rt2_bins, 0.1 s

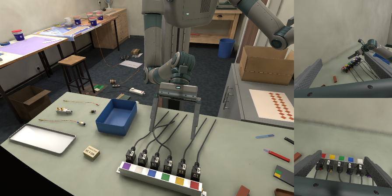R 651 -426 1055, 60 -47 -64, -62 -78 -1, 128. L 664 60 1340, 16 -96 -22, -99 -16 2, 128. Camera 1006 -635 1487, -77 27 -58, 36 93 -4

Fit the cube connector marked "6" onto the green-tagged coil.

0 128 128 128 128 128 128 0 128 128 128 128 128 128 0
